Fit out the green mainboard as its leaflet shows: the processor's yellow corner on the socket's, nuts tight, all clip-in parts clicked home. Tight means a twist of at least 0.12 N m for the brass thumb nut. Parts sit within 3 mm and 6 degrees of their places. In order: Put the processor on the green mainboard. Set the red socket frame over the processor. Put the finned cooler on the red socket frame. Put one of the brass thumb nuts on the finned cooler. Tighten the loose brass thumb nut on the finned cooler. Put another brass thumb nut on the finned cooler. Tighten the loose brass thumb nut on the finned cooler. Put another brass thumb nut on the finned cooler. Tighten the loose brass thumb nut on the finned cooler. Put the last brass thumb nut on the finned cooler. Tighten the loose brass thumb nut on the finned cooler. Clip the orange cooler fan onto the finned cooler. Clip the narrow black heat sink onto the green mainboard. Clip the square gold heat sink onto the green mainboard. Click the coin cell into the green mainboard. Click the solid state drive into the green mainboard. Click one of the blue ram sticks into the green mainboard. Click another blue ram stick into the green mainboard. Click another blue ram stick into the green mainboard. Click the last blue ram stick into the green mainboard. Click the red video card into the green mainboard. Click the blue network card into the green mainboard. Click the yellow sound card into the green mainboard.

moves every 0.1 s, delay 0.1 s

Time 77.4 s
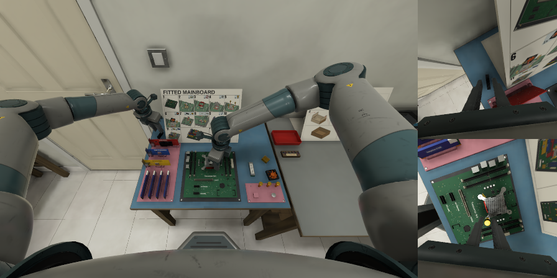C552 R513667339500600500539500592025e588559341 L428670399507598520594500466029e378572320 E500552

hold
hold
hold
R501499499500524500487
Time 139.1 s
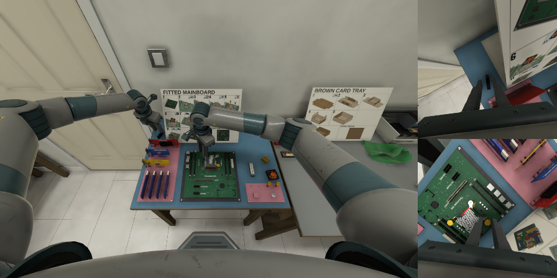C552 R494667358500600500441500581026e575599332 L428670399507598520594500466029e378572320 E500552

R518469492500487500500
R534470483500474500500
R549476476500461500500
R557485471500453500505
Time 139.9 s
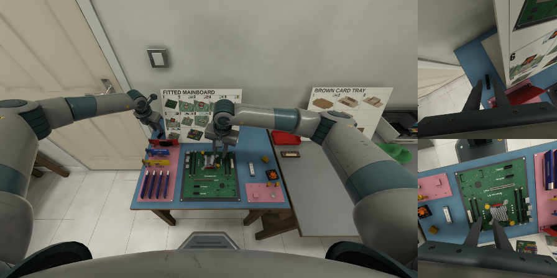C552 R519655346500600501402500518031e605588328 L428670399507598520594500466029e378572320 E500552

R558505471499444500500
R558505471499444500500e555481472
R558507470499444500500e553480469
R558508470499444500500
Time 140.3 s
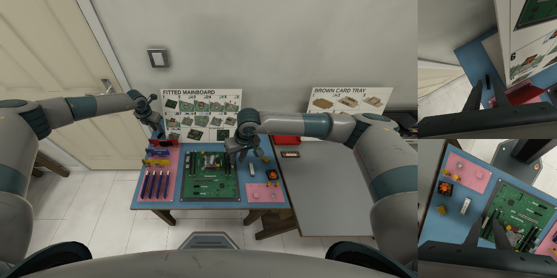C552 R535657338500600501407500464031e619585322 L428670399507598520594500466029e378572320 E500552

R560509469500445500500
R560510469500446500500
R558511470500451499500
R552511473500458499500
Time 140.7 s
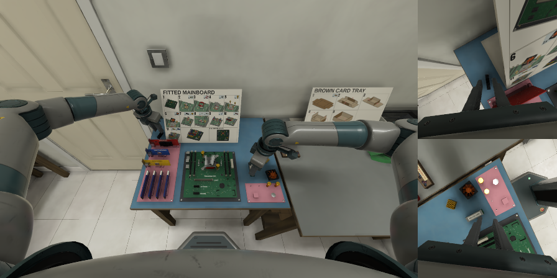C552 R557661327499600501452500412031e641578305 L428671399507598520594500466029e378572321 E500552

R542510478499471499500
R532508483499482500500
R519505490
hold
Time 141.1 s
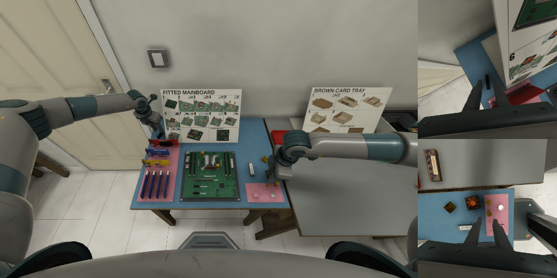C552 R571664321499600500483500401031e650575294 L428670399507598520594500466029e378572321 E500552

hold
hold
hold
hold
hold
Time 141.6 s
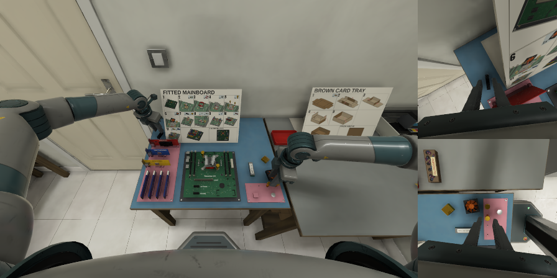C552 R572664320499600500485500401031e650575293 L428671399507598520594500466029e378572321 E500552

R499500499e498498504
hold
hold
hold
hold
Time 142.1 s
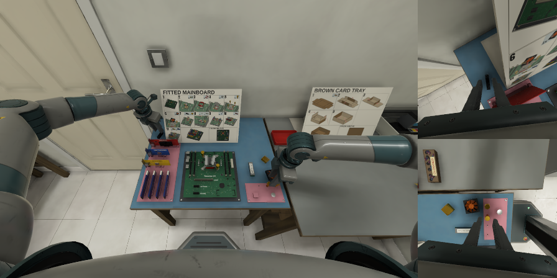C552 R572665320499600500485500401031e650574294 L428670399507598520594500466029e378572321 E500552

R499506499
R499514498501499499500
R499519498
R500519499
R500517499500500500500
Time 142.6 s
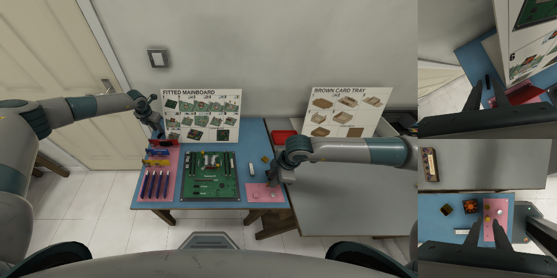C552 R572668320500600500485500401031e649576295 L428670399507598520594500466029e378572321 E500552

R500515499
R500510499
hold
hold
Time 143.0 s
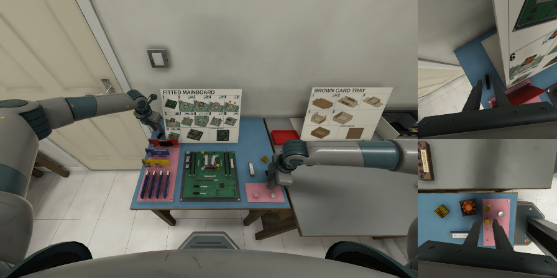C552 R572674320500600500485500401031e648579295 L428670399507598520594500466029e378572321 E500552

hold
R500499499500500500468
hold
hold
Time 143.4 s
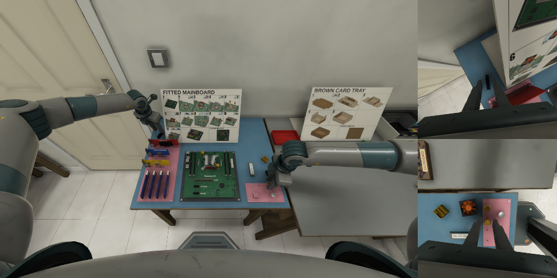C552 R572674320500600500485500401017e648579295 L428670399507598520594500466029e378572321 E500552

hold
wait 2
R497489501501499500500
R492480504501495500500
R480476512500481500500
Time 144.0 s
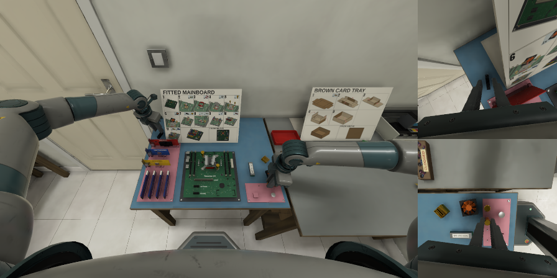C552 R571672320500600500487500401017e648578295 L428670399507598520594500466029e378572321 E500552

R467479520500464500500e475489538
R458484525500451500500e465488548
R456487527500446500500e461490548
R457489526500444500500e460489545
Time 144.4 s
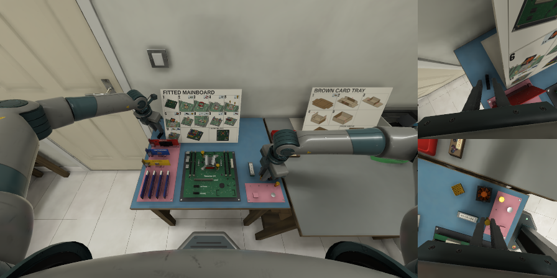C552 R561666326500600501525501403016e642576304 L428671399507598520594500466029e378572321 E500552

R459490525500444500500
R460491524500443500500
R461492524500443500500
R461492525501443500500
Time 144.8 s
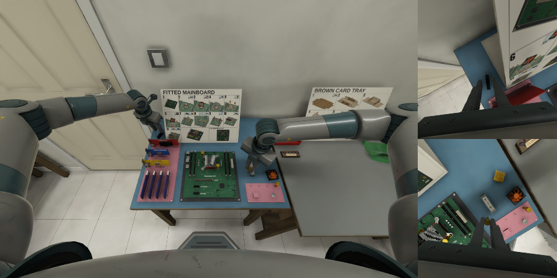C552 R546663336500600500583500444016e626571321 L428670399507598520594500466029e378572321 E500552

R461493525501444501500
R461493524500444501500e458485529
R460494524500444500500
R459494525501443500500
